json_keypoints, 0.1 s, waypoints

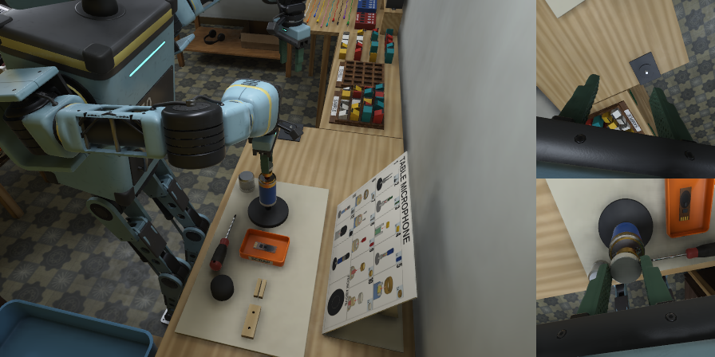R 393 13 217, 1 -1 -100, 3 -100 1, 35. L 396 308 369, 1 0 -100, -78 63 -1, 60. Base. Camera 582 -687 889, -18 68 -71, 97 24 -2
{"right": {"points": [391.7, 14.2, 336.9, 391.9, 40.4, 216.6, 393.3, -14.5, 217.2]}, "left": {"points": [394.4, 308.0, 489.0, 364.6, 333.1, 368.6, 427.0, 282.4, 369.4]}, "base": [0.0, 0.0, 0.000]}

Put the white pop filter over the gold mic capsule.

{"right": {"points": [392.6, 12.9, 327.3, 391.6, 36.1, 206.8, 393.1, -15.0, 207.8]}, "left": {"points": [395.4, 307.5, 488.9, 365.1, 332.5, 368.6, 427.5, 281.8, 369.2]}, "base": [0.1, 0.4, 0.001]}
